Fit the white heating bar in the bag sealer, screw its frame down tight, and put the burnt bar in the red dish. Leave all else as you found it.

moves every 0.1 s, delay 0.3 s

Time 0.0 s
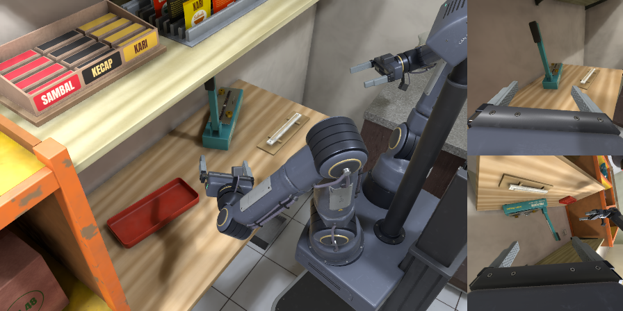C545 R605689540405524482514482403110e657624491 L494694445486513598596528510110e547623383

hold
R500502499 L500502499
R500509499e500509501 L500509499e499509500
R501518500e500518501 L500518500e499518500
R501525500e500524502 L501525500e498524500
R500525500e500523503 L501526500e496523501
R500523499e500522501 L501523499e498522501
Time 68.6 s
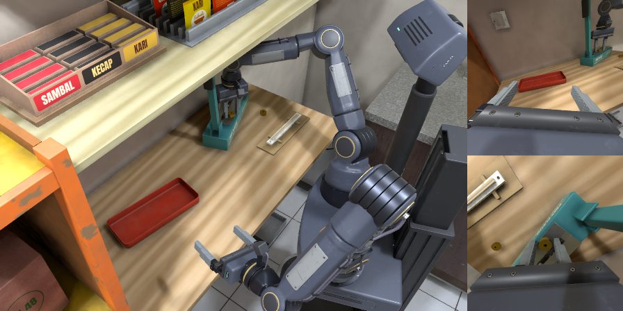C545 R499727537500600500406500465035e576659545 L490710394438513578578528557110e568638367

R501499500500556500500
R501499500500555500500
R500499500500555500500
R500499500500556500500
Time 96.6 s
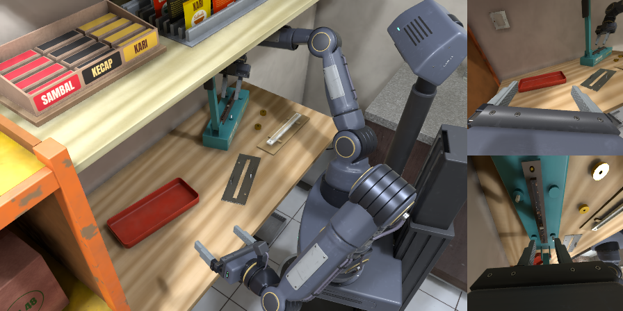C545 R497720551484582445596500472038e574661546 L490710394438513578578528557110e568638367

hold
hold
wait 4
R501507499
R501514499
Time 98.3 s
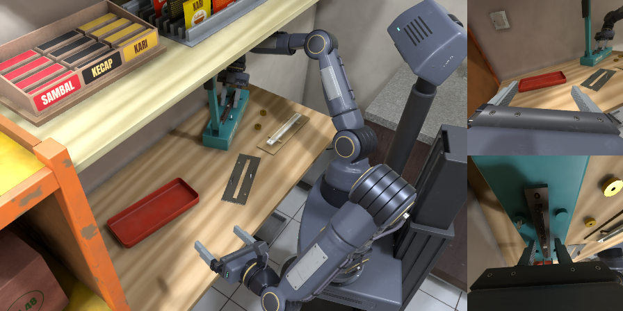C545 R496731553484582445596500472038e573664548 L490709394438513578578528557110e568638367

R501499499500500500500
hold
hold
hold
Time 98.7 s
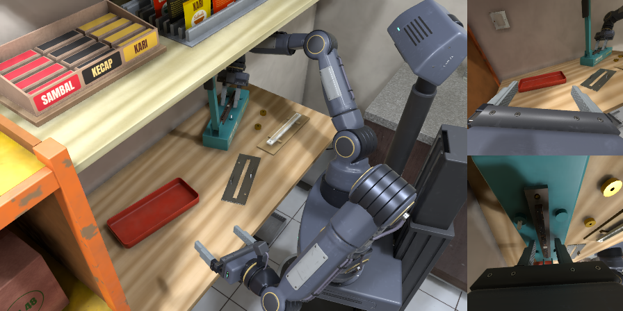C545 R496730553484582445596500472030e572664548 L490709394438513578578528557110e568638367

hold
R500499499500500500495
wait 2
R501499500
R501495500
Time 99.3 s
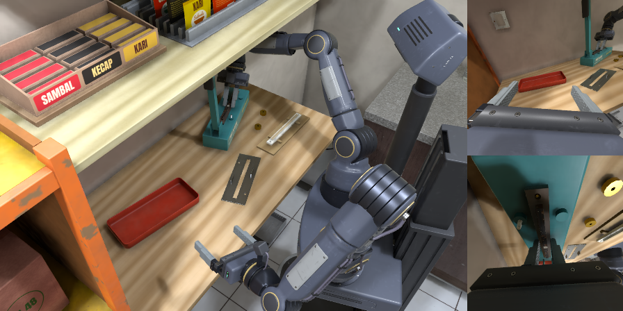C545 R496730553484582445596500472021e572664548 L490709394438513578578528557110e568638367

R501488500
R501479499
R501473499500501500500
R506472492500502500500
R516473480500503500500
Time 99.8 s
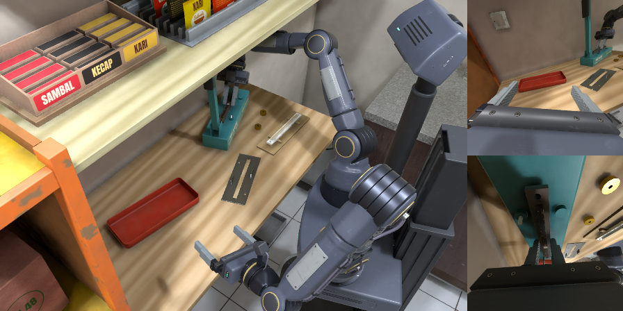C545 R496728553484582445596500472021e572664548 L490709394438513578578528557110e568638367

R525476469500504500500
R530480463500504500500
R528485459500504500500
R524488455500504500500
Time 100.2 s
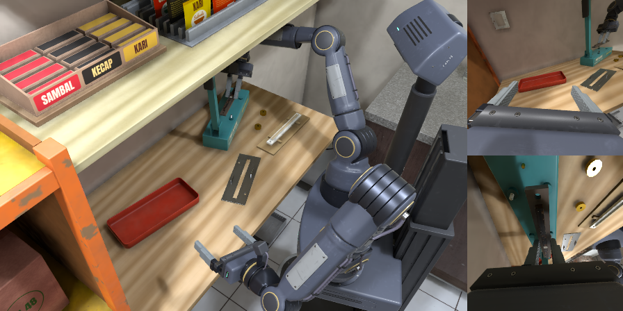C545 R500717547482582446595500469021e577658544 L490709394438513578578528557110e568638367

R515492451500504500500
R506497449500504500500
R497502449499504500500
R490506449499504500500
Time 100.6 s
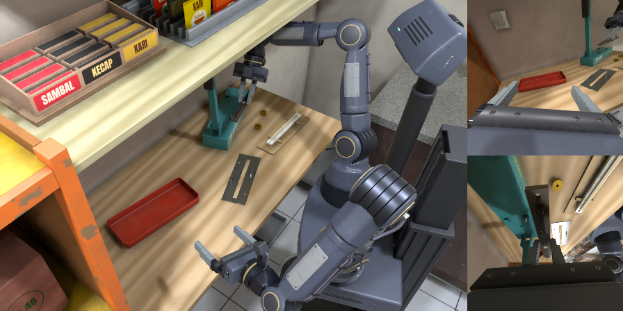C545 R511711530479582447593500463021e592646532 L490709394438513578578528557110e568638367

R486508451500504500500
R485508451500504500500
R486508451500504501500e491501503
R486508451500504501500
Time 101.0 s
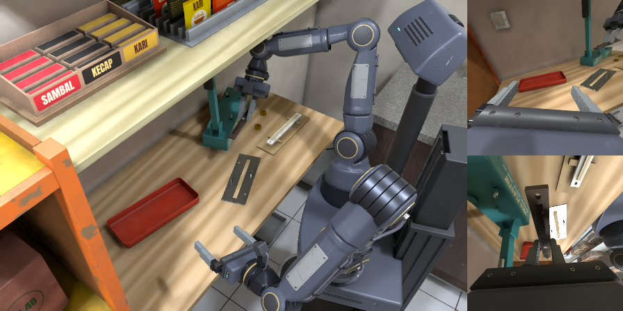C545 R509712509476582448591500458021e597642526 L490709394438513578578528557110e568638367

R486508452500504500500
R485508450500504500500
R484508451500504501500
R481508452499504501500
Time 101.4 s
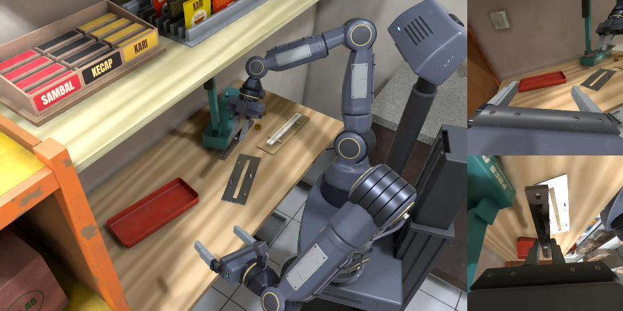C545 R502716488473582450588500452021e593643526 L490709394438513578578528557110e568638367

R477509456499504500500
R472510459500505500500
R467511463500505501500
R462511467500504501500
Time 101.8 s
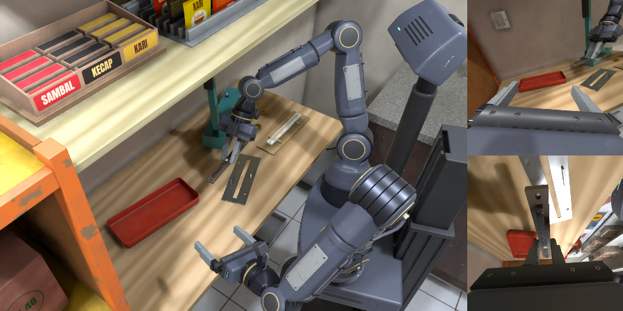C545 R495720467470582451585500448021e582644525 L490710394438513578578527557110e568638367

R458510474500504501500
R454510479500505500500e458518481
R452511483500505500500
R451511486500504501500
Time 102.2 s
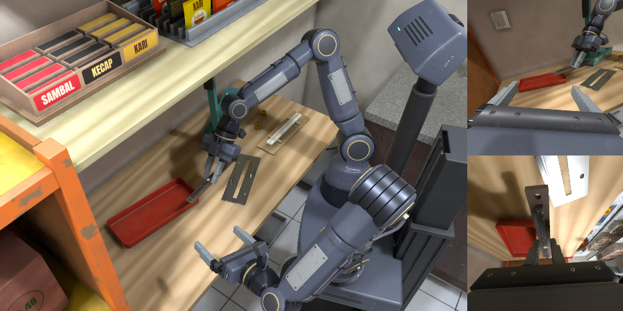C545 R480725452467582453582500443021e564647518 L490710394438513578578527557110e568638367

R451510487500504501500
R453510488500504501500
R456509488500504501500
R462508490500503501500
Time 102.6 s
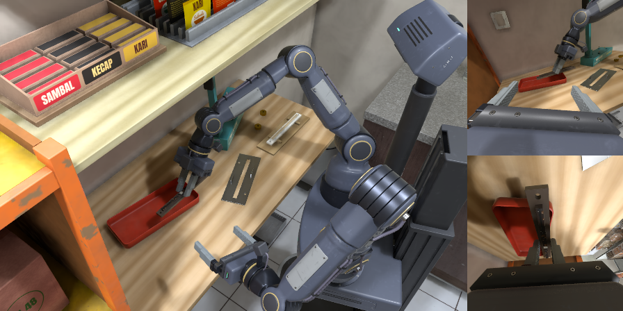C545 R460730444465582455578500438021e547656509 L490710394438513578578527557110e568638367

R471505493500503501500
R481503496
R490501498
R497500500
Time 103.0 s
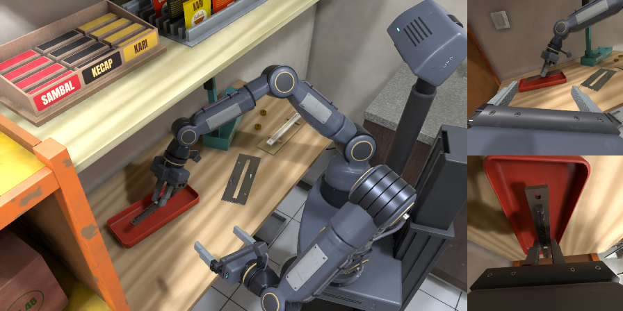C545 R443734439462582457575500434021e534666499 L490710394438513578578527557110e568638367

hold
R501499501
hold
R501503501
R502510501
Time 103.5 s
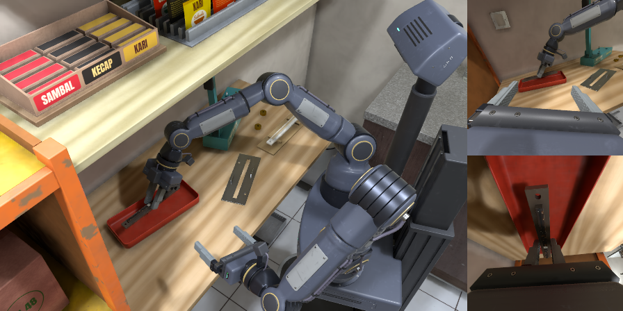C545 R439735438461582458574501433021e531670496 L490710394438513578578527557110e568638367

R502516502
R501518502
R501516501
R501513501
R501507501500501500515
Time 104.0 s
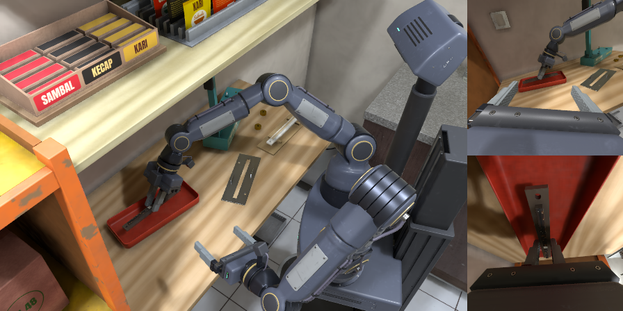C545 R439739438461582458574500433021e530671496 L490710394438513578578527557110e568638367

R501502501
R502499500500500500500
hold
R501499501
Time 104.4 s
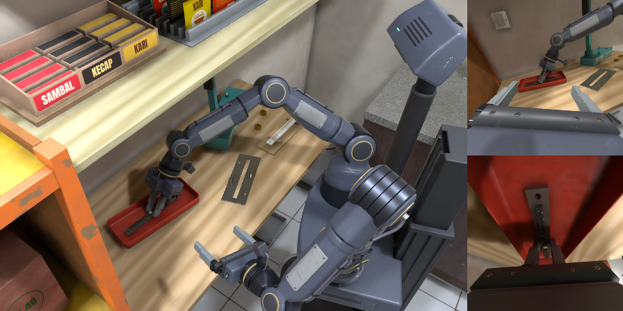C545 R439745438461582458574500433021e529673496 L490710394438513578578527557110e568638367

hold
hold
hold
hold
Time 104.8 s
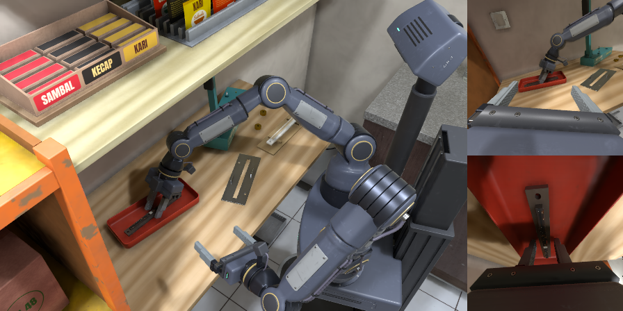C545 R439745438461582458574500433036e529673496 L490710394438513578578527557110e568638367

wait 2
R502499502
hold
R501499501
hold
R501498500
R501491501e501499503
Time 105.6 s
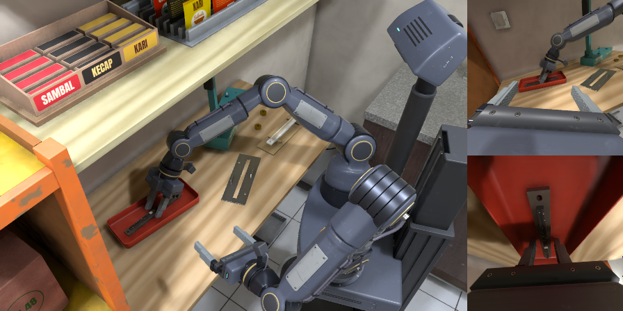C545 R439745439461582458574500433036e529673497 L490710394438513578578527557110e568638367

R501483501500500500503e502497503
R501478501
R504476500
R514475505
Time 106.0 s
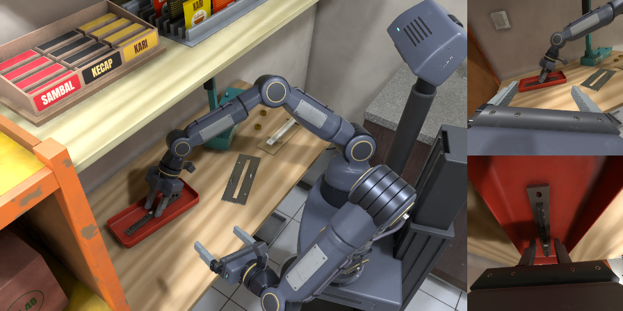C545 R439743439461582458574500433036e529673497 L490710394438513578578527557110e568638367

R527478511500499500500
R539485517
R546493519500499500500
R549497520500499500500
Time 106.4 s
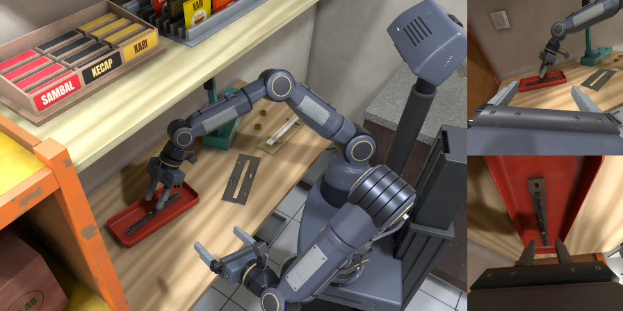C545 R442733440461582458574500433039e532668498 L490710394438513578578527557110e568638367

R551497521
R549497522500499500500
R548497525
R546497528500499499500e538487526
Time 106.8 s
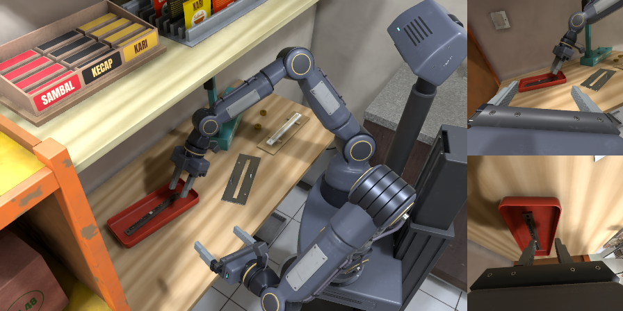C545 R461730448462582457575501434039e546656508 L490710394438513578578527557110e568638367

R544497530500498499500e539490525
R541497534
R539497535
R537497538500499500500
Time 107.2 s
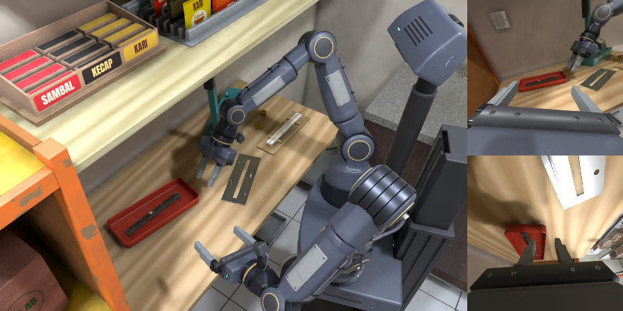C545 R480729458462582457576501435039e562648517 L490710394438513578578527557110e568638367

R536497540
R535497541500499499500
R534497540500498499500
R533498541
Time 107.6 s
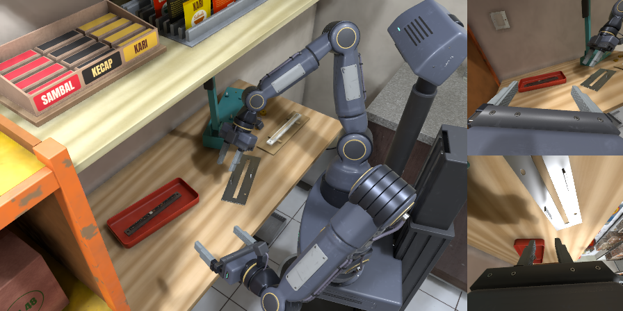C545 R496728474462582456576501436039e580644525 L490710394438513578578527557110e568638367

R534498541
R535497541500499500500
R534497540
R533497541
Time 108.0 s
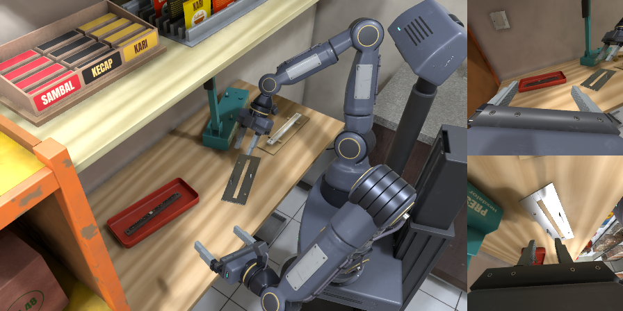C545 R510727491464582456577500437039e597641524 L490710394438513578578527557110e568638367

R534498541500499499500
R534499540
R534501540
R534503539500499500500
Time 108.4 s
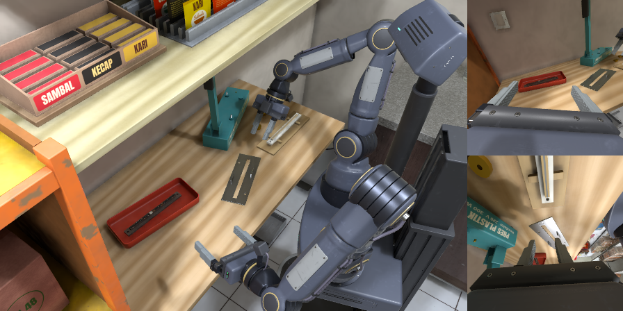C545 R524726508463582455578501437039e609639516 L490709394438513578578528557110e568638367

R535506537500498500500
R531508530
R525508524
R518507517
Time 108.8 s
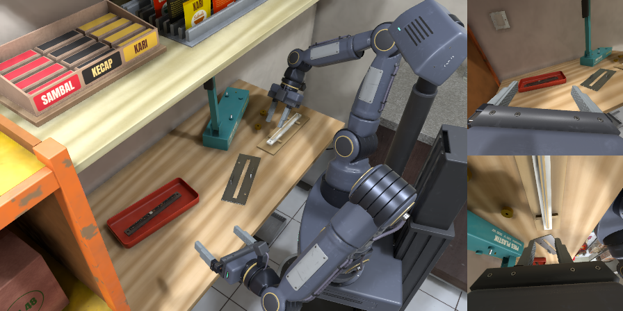C545 R538727524464581454579500438039e612638511 L490709394438513578578528557110e568638367

R512505511
R507503505
hold
hold
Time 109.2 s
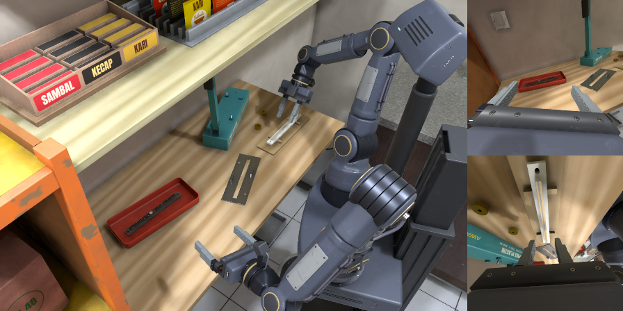C545 R547730533464581454579500439039e611638512 L490709394438513578578528557110e568638367

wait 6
R500500499
R499500499
hold
hold
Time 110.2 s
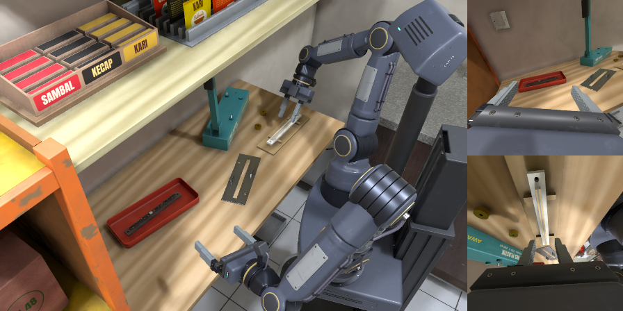C545 R548730534465582454579500439039e611638512 L490709394438513578578528557110e568638367

hold
R500507500
R500515500
R500521500
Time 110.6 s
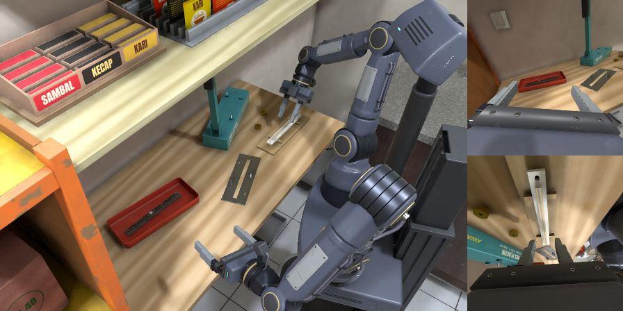C545 R548730534465582454579500439039e611638512 L490709394438513578578528557110e568638367

R500520500
R500517500
R501511500
R501506500
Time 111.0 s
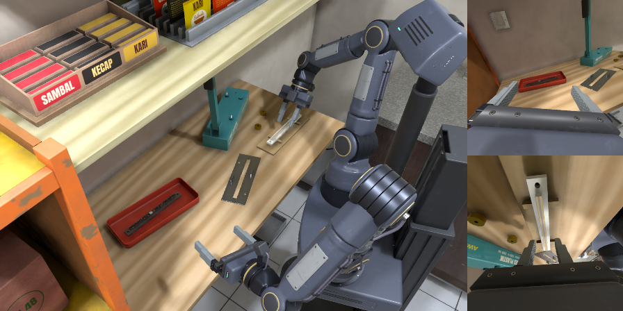C545 R547737534465582454579500439039e609639515 L490709394438513578578528557110e568638367

hold
hold
R501499500500499499479
hold
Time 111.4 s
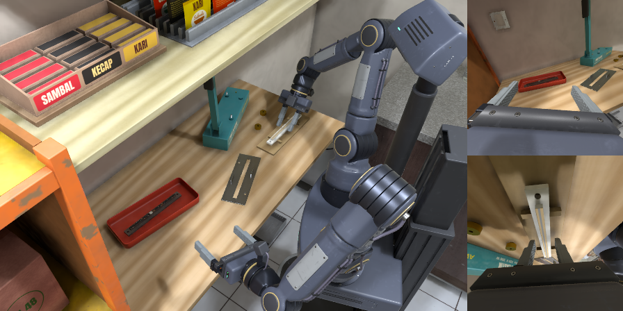C545 R547741534465582454579500439039e607640519 L490709394438513578578528557110e568638367

R500499500500500500500
hold
hold
R501500499500500500495
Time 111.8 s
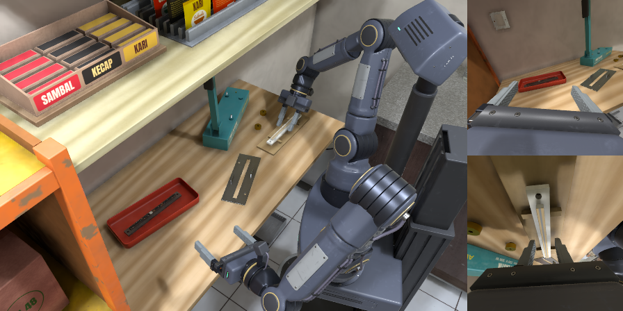C545 R548741534466582454580499440032e606640519 L490709394438513578578528557110e568638367

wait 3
R500492500
R500482500500499500500
R498470501501496500500
R494464502500494500500
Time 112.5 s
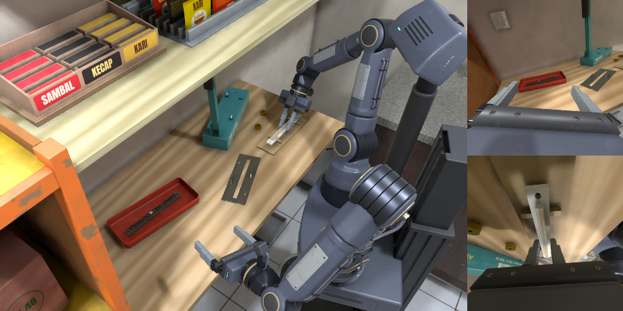C545 R547741534466582454580500440021e607640519 L490709394438513578578528557110e568638367

R481468507500493500500
R467479512500493500500
R457487516500492500500
R455491517500493501500
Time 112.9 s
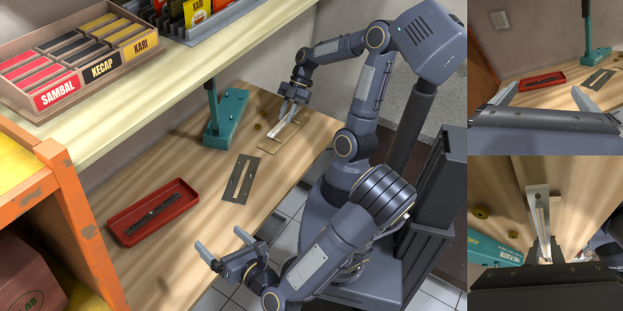C545 R546730534468582453582500443021e610639514 L490709394438513578578528557110e568638367

R456493516500493501500e472515533
R456493516500493501500
R456493517500494501500
R456492516500494501500
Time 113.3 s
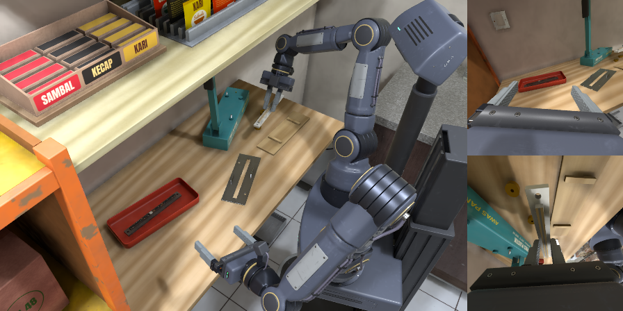C545 R530724540473582450588500453021e601642525 L490709394438513578578528557110e568638367

R457492516500494500500
R459494515500494500500
R467501512500494500500
R477509508500494501500
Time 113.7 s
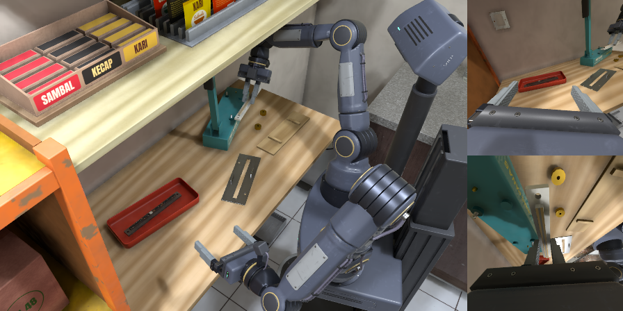C545 R512721547478582447592500462021e587650537 L490709394438513578578528557110e568638367

R488512505500496501500
R496511502500498501500
hold
hold
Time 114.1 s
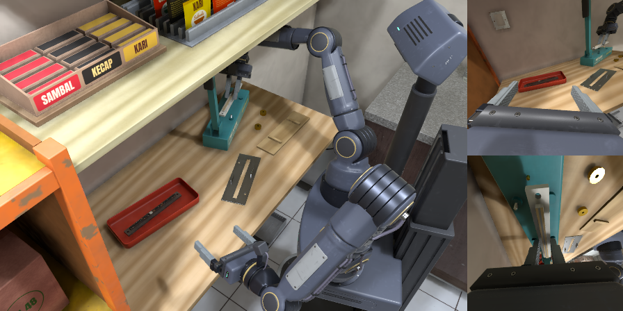C545 R497721552483582445595499470021e573660544 L490710394438513578578528557110e568638367

hold
R501500499
hold
hold
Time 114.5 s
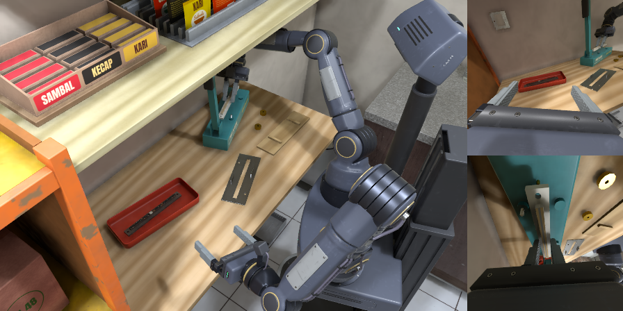C545 R496724553484582445596500472021e571661545 L490709394438513578578528557110e568638367

R501499500
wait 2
R501500500
R501503500
R501505500500499500500
R501505500
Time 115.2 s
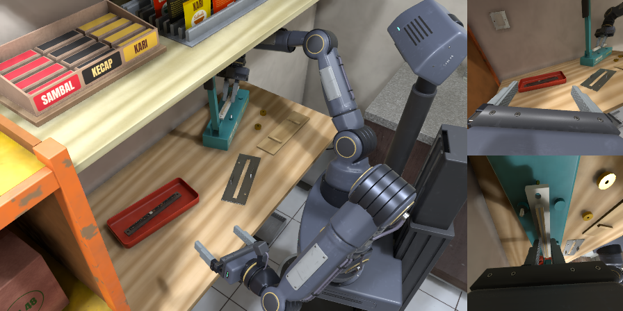C545 R496725553484582445596500472021e571661545 L490709394438513578578528557110e568638367

R501505500
R501505500
R501505499
R501505499
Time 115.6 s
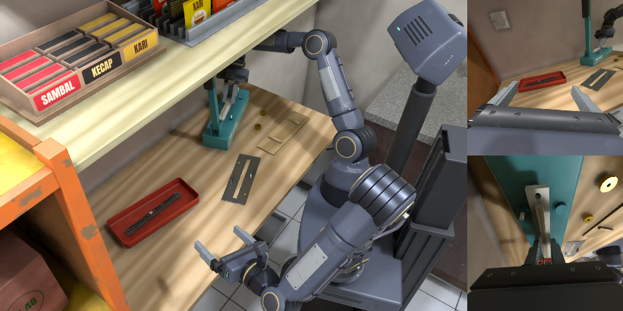C545 R496727553484582444596500473021e571662546 L490709394438513578578528557110e568638367

R501505499
R501505500
R501504500
R501502500
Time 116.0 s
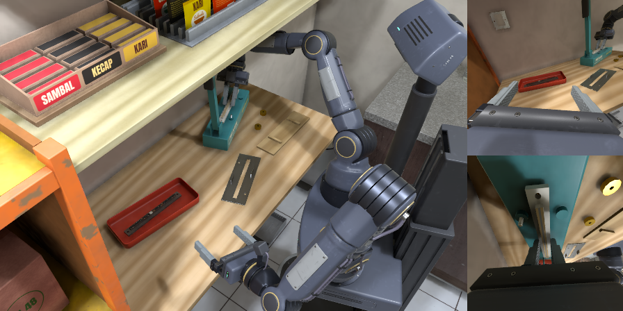C545 R496729553484582444596500473021e571663546 L490709394438513578578528557110e568638367

R501499500
hold
hold
hold
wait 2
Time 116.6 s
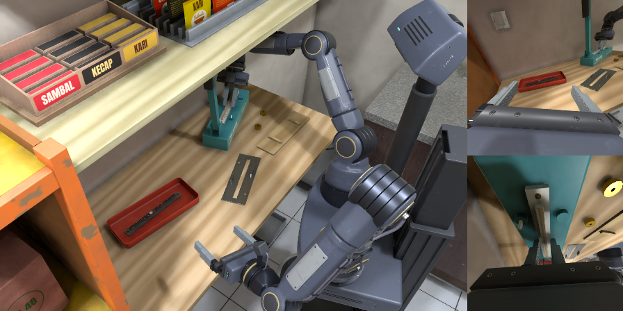C545 R496730553484582444596500473021e570663546 L490710394438513578578528557110e568638367

R501499500500500500517
hold
hold
hold
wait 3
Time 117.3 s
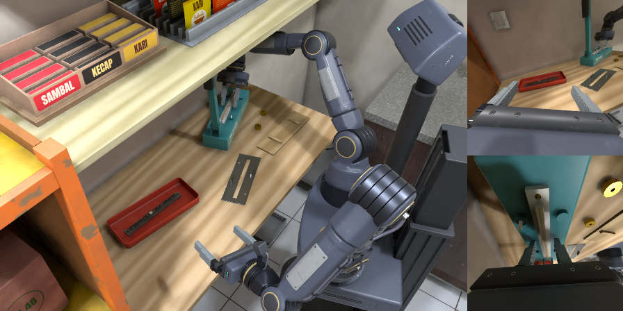C545 R496730553484582444596500473038e570663546 L490709394438513578578528557110e568638367

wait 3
R501499499
hold
R501499499
hold
R501499499
hold
R501493499
R501486499
R501480499
R501478499500500500484
R503480491
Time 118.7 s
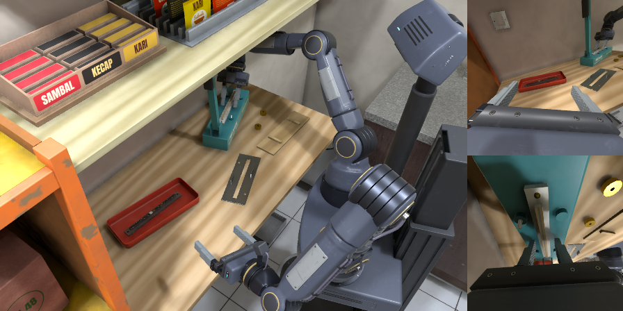C545 R496730553484582444596500473038e571663546 L490709394438513578578528557110e568638367

R506484480
R510489465
R513494456
R514501451
